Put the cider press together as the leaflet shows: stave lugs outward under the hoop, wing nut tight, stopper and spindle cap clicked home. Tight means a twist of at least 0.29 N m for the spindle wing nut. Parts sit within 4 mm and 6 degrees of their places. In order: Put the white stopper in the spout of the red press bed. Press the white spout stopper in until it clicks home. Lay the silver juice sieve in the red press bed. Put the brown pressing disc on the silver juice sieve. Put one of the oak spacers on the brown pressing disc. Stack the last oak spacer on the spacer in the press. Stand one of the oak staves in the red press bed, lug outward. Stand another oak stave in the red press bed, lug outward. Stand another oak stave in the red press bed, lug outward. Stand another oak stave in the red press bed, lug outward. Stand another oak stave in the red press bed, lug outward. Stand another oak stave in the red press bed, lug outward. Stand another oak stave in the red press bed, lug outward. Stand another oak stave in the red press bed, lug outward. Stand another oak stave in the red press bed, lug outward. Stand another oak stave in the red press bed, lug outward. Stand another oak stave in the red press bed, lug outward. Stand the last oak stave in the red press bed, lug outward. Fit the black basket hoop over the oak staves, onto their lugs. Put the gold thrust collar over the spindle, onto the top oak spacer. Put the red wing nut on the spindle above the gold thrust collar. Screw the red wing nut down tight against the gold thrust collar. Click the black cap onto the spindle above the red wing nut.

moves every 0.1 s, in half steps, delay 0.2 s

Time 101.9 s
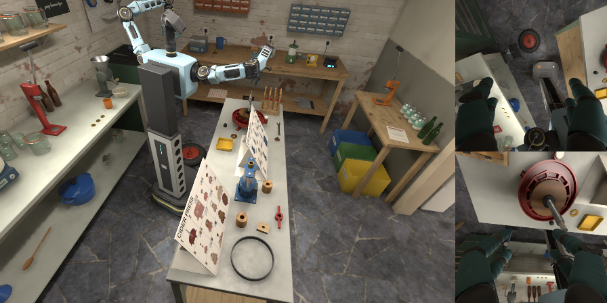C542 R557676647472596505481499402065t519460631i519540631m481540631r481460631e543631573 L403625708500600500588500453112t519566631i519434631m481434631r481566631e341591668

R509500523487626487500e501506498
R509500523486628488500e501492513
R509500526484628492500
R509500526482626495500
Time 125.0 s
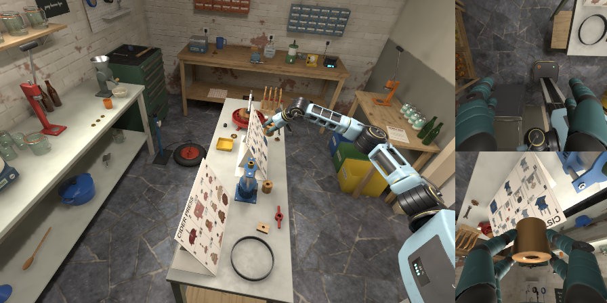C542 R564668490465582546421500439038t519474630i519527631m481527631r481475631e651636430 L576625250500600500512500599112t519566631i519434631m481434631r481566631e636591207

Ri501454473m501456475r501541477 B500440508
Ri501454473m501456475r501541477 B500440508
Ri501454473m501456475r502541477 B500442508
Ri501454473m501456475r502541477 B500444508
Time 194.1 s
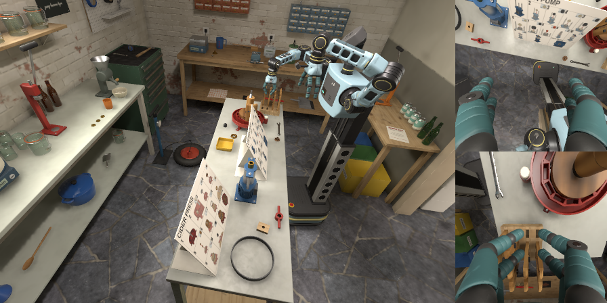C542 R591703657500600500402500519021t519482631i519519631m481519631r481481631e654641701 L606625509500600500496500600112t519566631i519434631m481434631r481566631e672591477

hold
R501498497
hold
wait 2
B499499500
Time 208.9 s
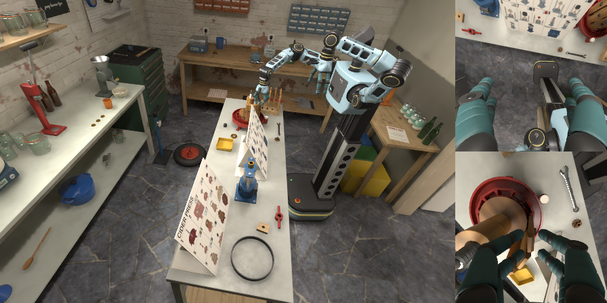C542 R571700615499600499582500443021t519482631i519519631m481519631r481481631e628628665 L621625522500600500497500600112t519566631i519434631m481434631r481566631e687591489

R532458533500436500500
R546476549500408500500
R557484561499386498500e533494571
R561490566501374497500e539498574
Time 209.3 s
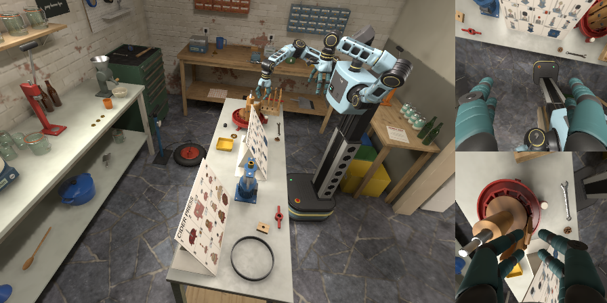C542 R574692619499600499594500465021t519482631i519518631m481519631r481481631e630625669 L621625522500600500497500600112t519566631i519434631m481434631r481566631e687591489

R563494569502370499500e541504574
R564496567502368499500e545510574
R564498567502368499500e549514572
R564498567502368499500e552518568
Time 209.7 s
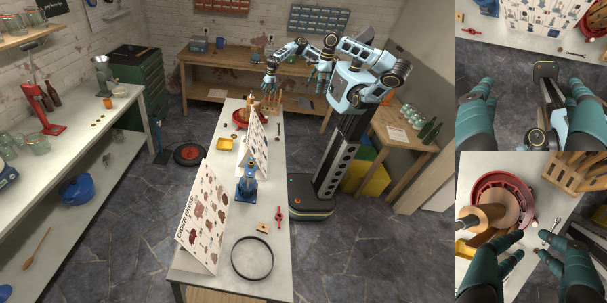C542 R586690632500600499587501548021t519482631i519518631m481519631r481481631e639625686 L621625522500600500497500600112t519566631i519434631m481434631r481566631e687591489

R565500568502368499500e554522565
R564500567501368497500e560522564
R564502567501368497500e562526558
R564504567502368499500e568528556
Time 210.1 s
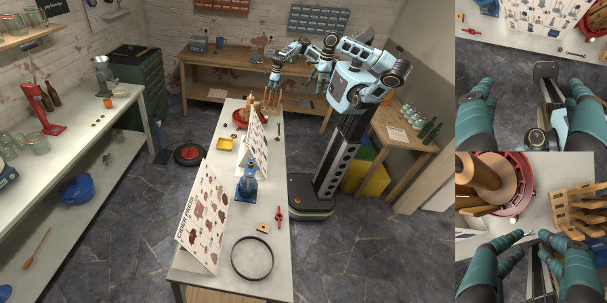C542 R595690642500600500535500594021t519482631i519518631m481519631r481481631e647627696 L621625522500600500497500600112t519566631i519434631m481434631r481566631e687591489

R564508567502370499500e570534552
R564514567502370499500e576538550
R564520567501370497500e577540542
R562534563501374497500
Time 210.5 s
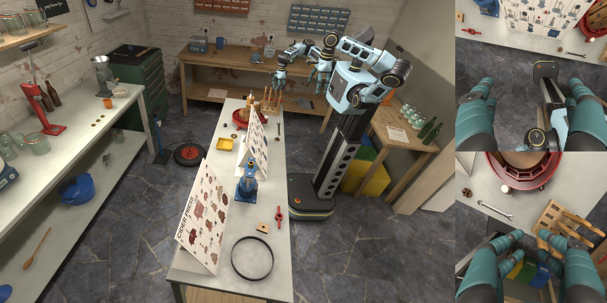C542 R608691655499600500447499585021t519482631i519518631m481519631r481481631e663634709 L621625522500600500497500600112t519566631i519434631m481434631r481566631e687591489

R555550558501384497500
R544564543502412499500
R526568525500448500500
R514554511500476500500
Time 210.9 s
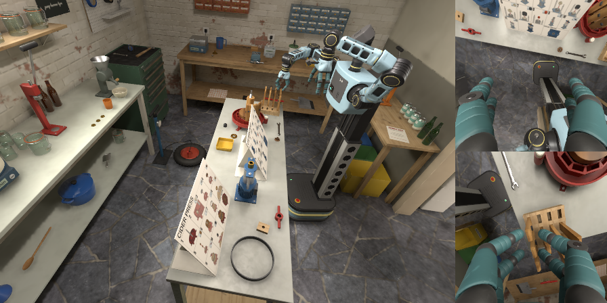C542 R616698665500600500407500536021t519482631i519518631m481519631r481481631e673640714 L621625522500600500497500600112t519566631i519434631m481434631r481566631e687591489

R505530502
hold
hold
hold
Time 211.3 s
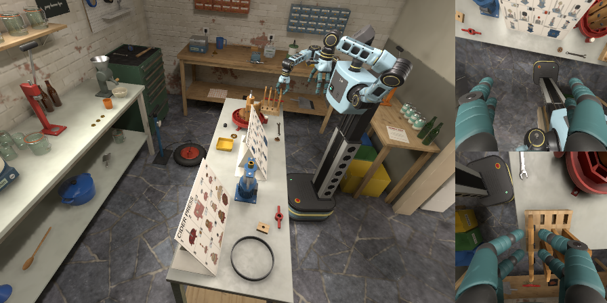C542 R618706667500600500402500520021t519482631i519518631m481519631r481481631e678644715 L621625522500600500497500600112t519566631i519434631m481434631r481566631e687591489

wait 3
R502500499
hold
R501500497
hold
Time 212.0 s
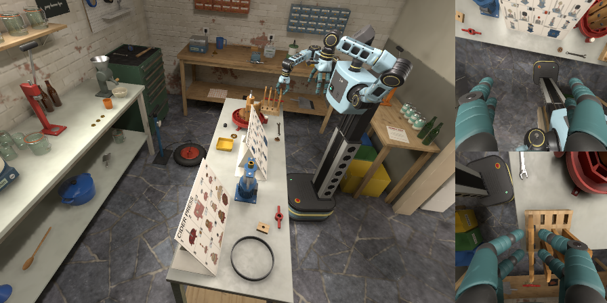C542 R619707667500600500402500520021t519482631i519518631m481519631r481481631e678644715 L621625522500600500497500600112t519566631i519434631m481434631r481566631e687591489

hold
hold
R502514499
R502530499
R502540499502500499500
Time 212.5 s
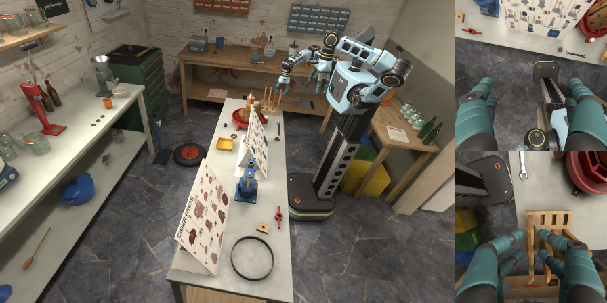C542 R618707667500600500402500520021t519482631i519518631m481519631r481481631e678644715 L621625522500600500497500600112t519566631i519434631m481434631r481566631e687591489

R502538499
R504526498500500500500
hold
hold
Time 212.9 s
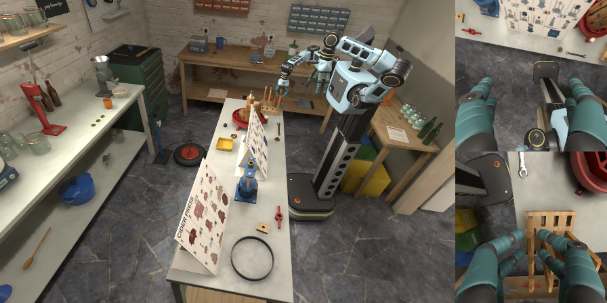C542 R618713667500600501402500520021t519482631i519518631m481519631r481481631e676644715 L621625522500600500497500600112t519566631i519434631m481434631r481566631e687591489

hold
hold
Rt500505500i500496500m500495500r500504500
hold
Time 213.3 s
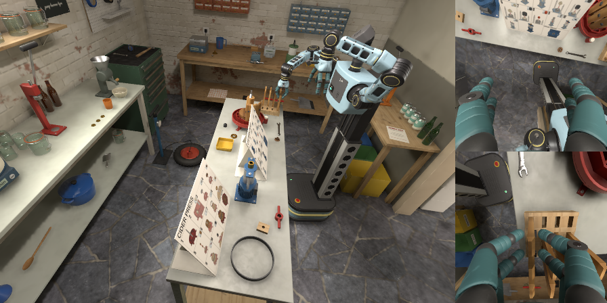C542 R619714667500600500402500520021t519482631i519518631m481519631r481481631e676645715 L621625522500600500497500600112t519566631i519434631m481434631r481566631e687591489

Rt500505500m500495500r500505500
Rt500505500i500496500m500495500r500505500
Rt500505500m500495500r500504500
Rt500505500i500496500m500495500r500505500
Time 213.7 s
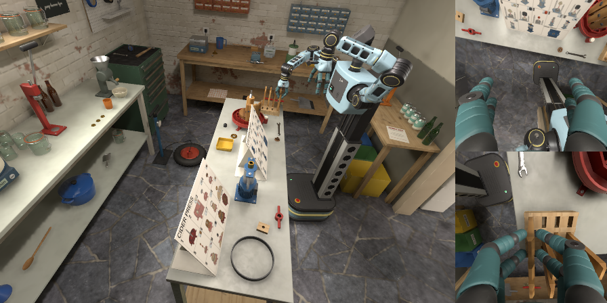C542 R618714667500600500402500520012t519487631i519515631m481514631r481485631e676645715 L621625522500600500497500600112t519566631i519434631m481434631r481566631e687591489

Rt500501500i500496501m500500499r500499500
Rt500502499i500499500m500497499r500502499
Rt500505498i500495498m500491497r500507497
Rt500508497i500491496m500487495r500513495
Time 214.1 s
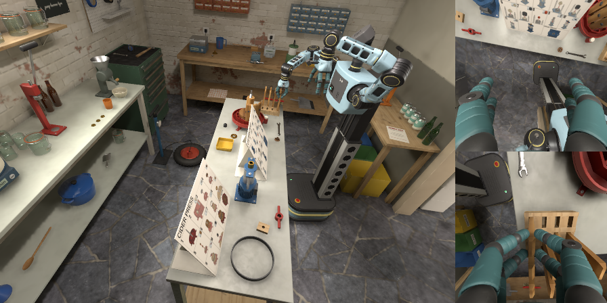C542 R619714667500600500402500520006t519490632i519512631m481513632r481486631e676645715 L621625522500600500497500600112t519566631i519434631m481434631r481566631e687591489

R502496499t500505498i500493497m500489496r500511496
R502478499t500504498i500494497r500510496
R499456498500504500500
R491440491500524500500
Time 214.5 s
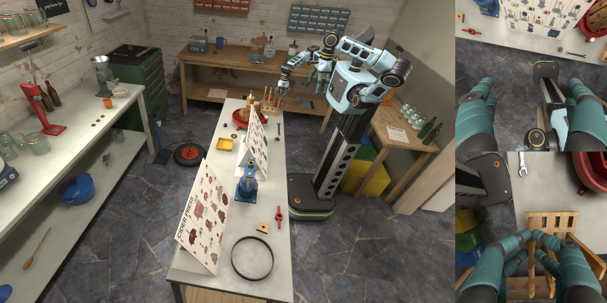C542 R618713667500600500402500520000t519494630i519508629m481511631r481488631e676644715 L621625522500600500497500600112t519566631i519434631m481434631r481566631e687591489

R480436481500550500500t500504498i500495498m500488495r500511496
R467446469500580500500i500494497m500487494r500512495e451466482
R459458462499602498500t500505498i500493497m500486494r500513495e439462476
R452466457500616500500
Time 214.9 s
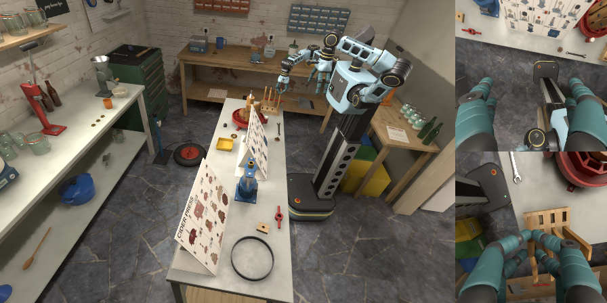C542 R616704665500600500408500538000t519494629i519507629m481511631r481488631e675643714 L622625522500600500497500600112t519566631i519434631m481434631r481566631e687591489

R450468453500624500500
R449468451500626500500
R450468453500628500500
R450468453500628500500e441468458
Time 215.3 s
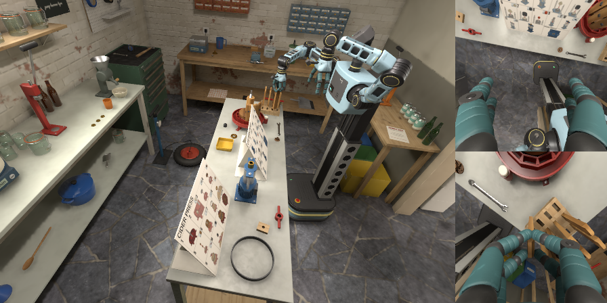C542 R607698657501600500455501589000t519495629i519507629m481511631r481488631e664636710 L621625522500600500497500600112t519566631i519434631m481434631r481566631e687591489

R447468452501628502500e448466459
R447468452499628503500r500513494e448470454
R447468452499630503500e453472454
R450468453499630503500e456470451
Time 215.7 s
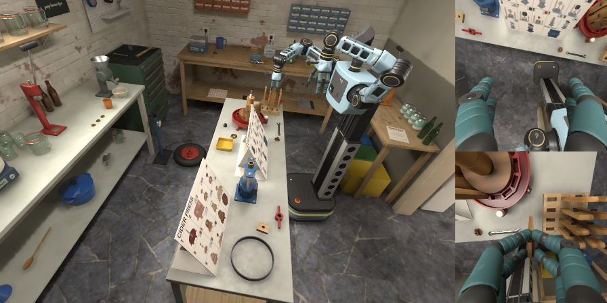C542 R597693649501600499532500595000t519495629i519507629m481511631r481488631e654631703 L621625522500600500497500600112t519566631i519434631m481434631r481566631e687591489

R450468453501628502500
R451468455501624502500
R455470458499616503500
R463476465499596503500
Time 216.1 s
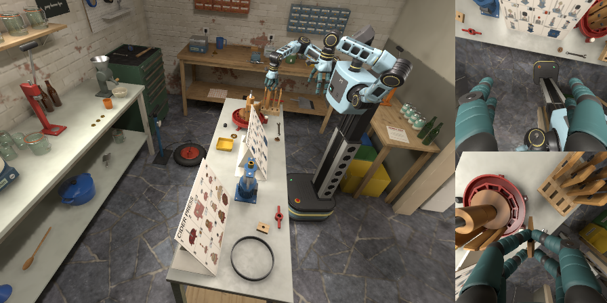C542 R587687640500600499594500535000t519495629i519507629m481511631r481488631e643625692 L621625522500600500497500600112t519566631i519434631m481434631r481566631e687591489

R474482475499570503500
R487490487500540500500
R496494496500518500500
hold
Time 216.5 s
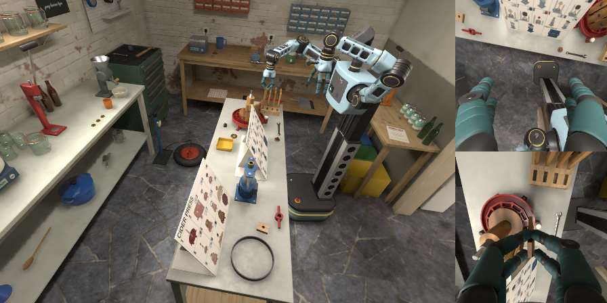C542 R581683635499600499599501490000t519495629i519507629m481511631r481488631e640623686 L621625522500600500497500600112t519566631i519434631m481434631r481566631e687591489

R503498501499500503500
hold
hold
R502498499500500500500
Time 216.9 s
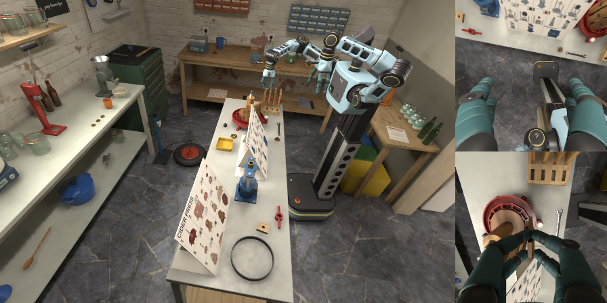C542 R581683635499600499599501485000t519495629i519507629m481511631r481488631e639622685 L621625522500600500497500600112t519566631i519434631m481434631r481566631e687591489

R503490501e497488495 L503492501e496492502
R503478501e497474495 L503478501e496478502
R503460501e498458496 L503460501e496462502
R504444500e498450496 L504444500e497450504
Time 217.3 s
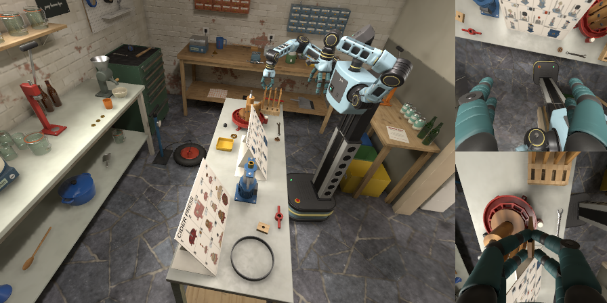C542 R581682634499600499599501485000t519495629i519507629m481511631r481488631e639622685 L621624522500600500497500600112t519566631i519434631m481434631r481566631e687591489

R504436500e498446496 L504436500e496446506
R503440501e498448496 L504440500e496446504
R503446501e496450497 L503446501e496448502
R502448499e496450497 L502450499e496448502
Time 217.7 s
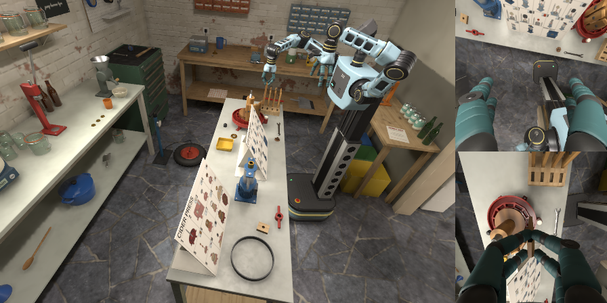C542 R581673634498600499599501485000t519495629i519507629m481511631r481488631e640614685 L621614522500600500497500600112t519566631i519434631m481434631r481566631e687583489

R502448499e496450497 L502450499e496448502
R502450499e498450496 L503450501e496448502
R503448501e498450496 L503450501e496450502
R503452501e496452497 L504452500e496452500
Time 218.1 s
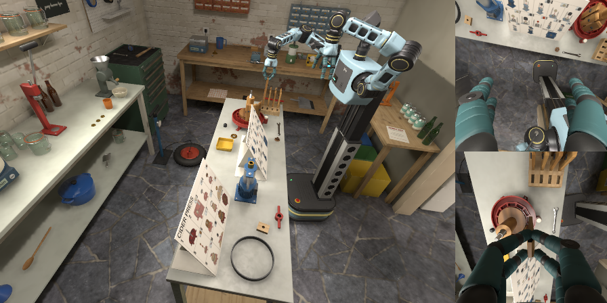C542 R580662634499600499599501485000t519495629i519507629m481511631r481488631e640602685 L621604522500600500497500600112t519566631i519434631m481434631r481566631e687572489

R503460501e496456497 L504462500e496454497
R503476501e496470497 L503476501e498466496
hold
R503498501
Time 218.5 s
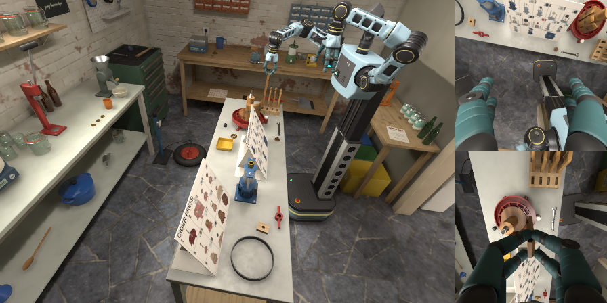C542 R581656634498600499599501485000t519495629i519507629m481511631r481488631e640596685 L621597522500600500497500600112t519566631i519434631m481434631r481566631e687565489

hold
hold
L504498500
hold
R501502484504500498500
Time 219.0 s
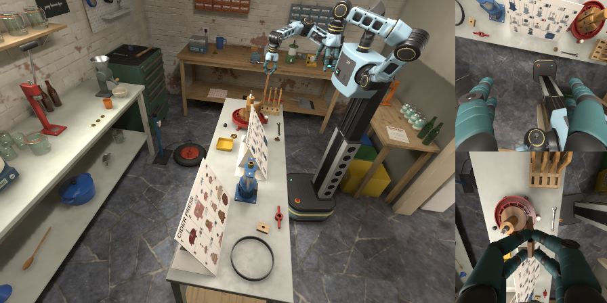C542 R580655634498600499599501485000t519495629i519507629m481511631r481488631e639594685 L621597522500600500497500600112t519566631i519434631m481434631r481566631e687563489

R497508462504500496500
R493534454504500496500
R492566461503500496500
R491598478
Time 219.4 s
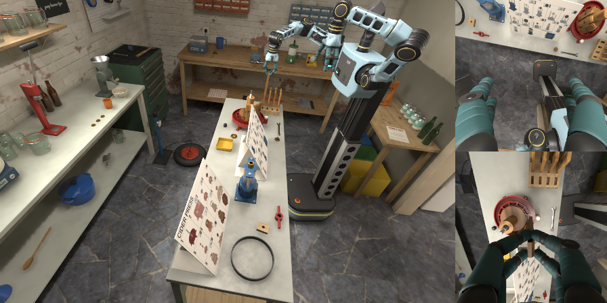C542 R580656632500600501599500485000t519495629i519507629m481511631r481488631e638594682 L621597522500600500497500600112t519566631i519434631m481434631r481566631e687563489

R492620488
R493624495
R492618497
R492600497
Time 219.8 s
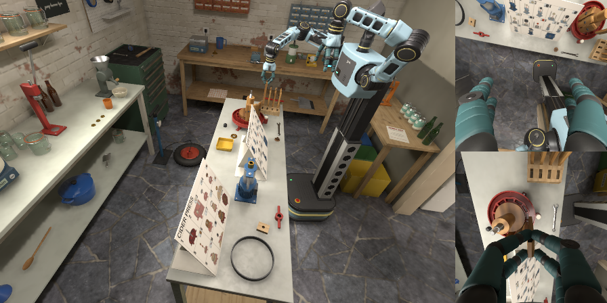C542 R578671626502600502599498485000t519495629i519507629m481511631r481488631e632600677 L621597521500600500497500600112t519566631i519434631m481434631r481566631e687563489

R494582496
R496552497
hold
R503506501501500502500
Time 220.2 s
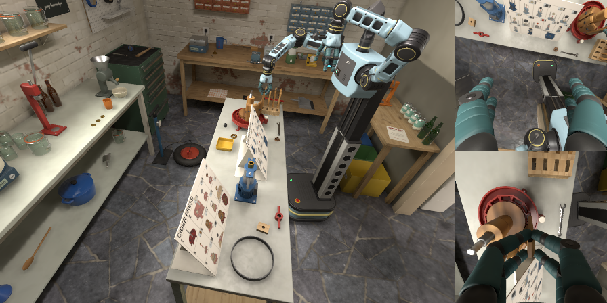C542 R576690626502600502599498485000t519495629i519507629m481511631r481488631e629609673 L621597522500600500497500600112t519566631i519434631m481434631r481566631e687563489

R504500503
hold
hold
hold
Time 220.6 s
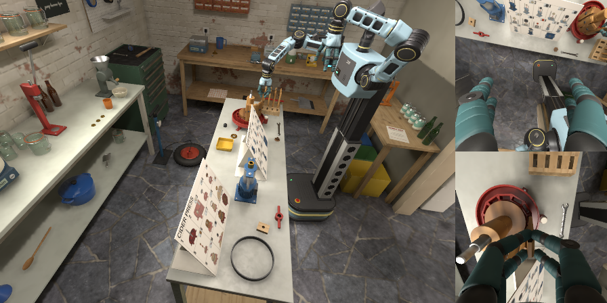C542 R576694625502600503599499485000t519495629i519507629m481511631r481488631e628611672 L621597522500600500497500600112t519566631i519434631m481434631r481566631e687563489

hold
hold
hold
R504496503
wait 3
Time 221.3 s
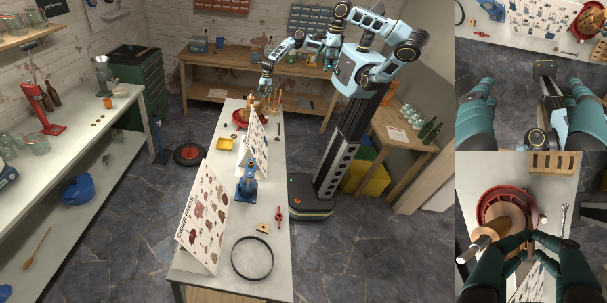C542 R576693626501600503599499485000t519495629i519507629m481511631r481488631e629611673 L621597522500600500497500600112t519566631i519434631m481434631r481566631e687563489

R503500501
R500504500
R497508499
R497510499
R497510499498500501500
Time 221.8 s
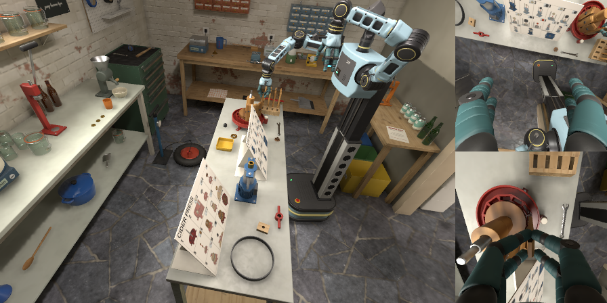C542 R576694626501600503599499485000t519495629i519507629m481511631r481488631e628611672 L621597522500600500497500600112t519566631i519434631m481434631r481566631e687563489

R500510500
R500512500
R503512501
R503512501
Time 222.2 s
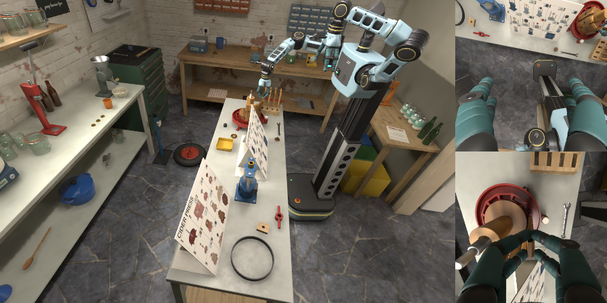C542 R575696625501600502599499485000t519495629i519507629m481511631r481488631e628612672 L621597522500600500497500600112t519566631i519434631m481434631r481566631e687563489

R503512501
R503512501e496504491
R503512501e496504491
R503512501e495504489
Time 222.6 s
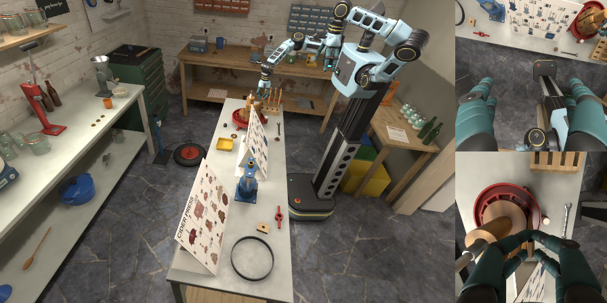C542 R575698625501600502599499485000t519495629i519507629m481511631r481488631e628613671 L621597522500600500497500600112t519566631i519434631m481434631r481566631e687563489

R503512501
R503512501
R503510501
R503512501
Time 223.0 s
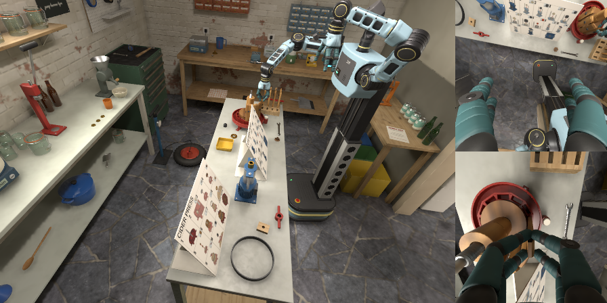C542 R575701625501600502599499485000t519495629i519507629m481511631r481488631e627614670 L621597522500600500497500600112t519566631i519434631m481434631r481566631e687563489

R503512501
R503512501
R503512501
R503510501
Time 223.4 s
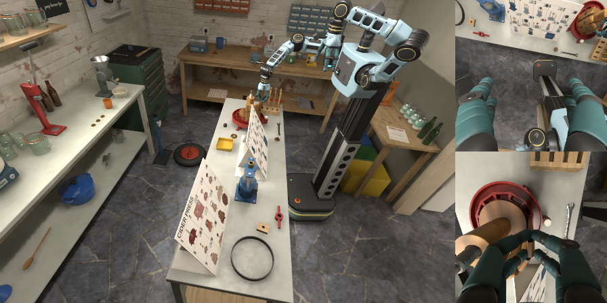C542 R575703625501600502599499485000t519495629i519507629m481511631r481488631e627615670 L621597522500600500497500600112t519566631i519434631m481434631r481566631e687563489

hold
hold
hold
Rt499501499i500497498m500490495r500510496
Rt499494500i500504500m500499498r500502498
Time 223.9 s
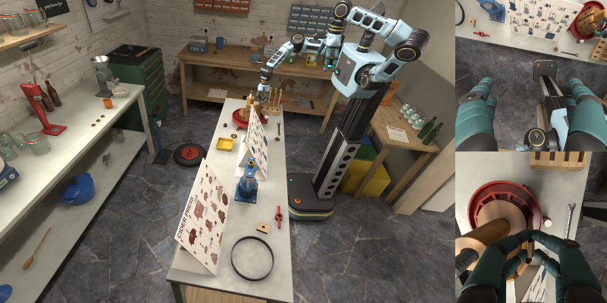C542 R575705625501600502599499485000t519495629i519507629m481511631r481488631e627616669 L621597522500600500497500600112t519566631i519434631m481434631r481566631e687563489

Rt500488502i500510502m500506500r500495500
Rt500487502i500511502m500507500r500494500
R503500501t500490502i500509502m500507501r500493501
Rt500496500m500504500r500496500
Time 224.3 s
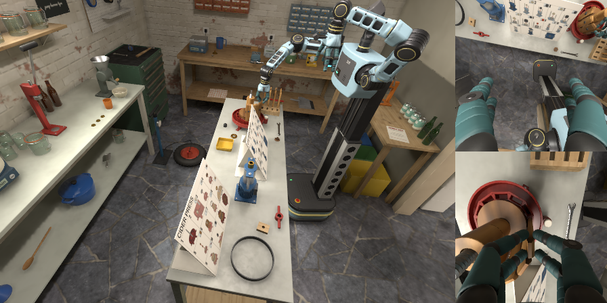C542 R575705625501600502599499485010t519487630i519512630m481514631r481486630e627616669 L621597522500600500497500600112t519566631i519434631m481434631r481566631e687563489

Ri500502501m500501500r500499500
R503496501t500501500
R503478501
R503454501
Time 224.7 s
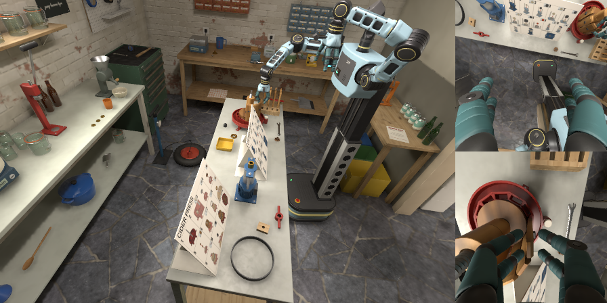C542 R575705625501600502599499485022t519481631i519519631m481519631r481481631e627616669 L621597522500600500497500600112t519566631i519434631m481434631r481566631e687563489

R504438504500494500500
R506436513500486500500
R511448530499460498500
R516464550499430498500
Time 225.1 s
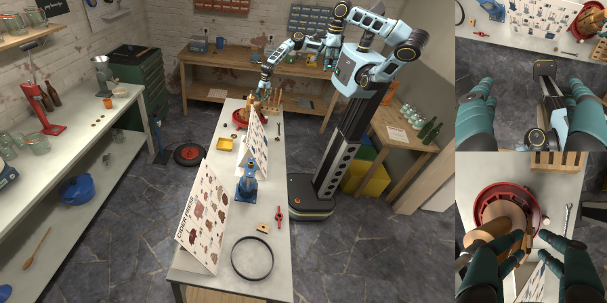C542 R575697626501600502599499487021t519481631i519519631m481519631r481481631e628613671 L621597522500600500497500600112t519566631i519434631m481434631r481566631e687563489

R519480571499400498500
R523486582500384500500
R524492589500374500500
R526494590500372500500e542498562
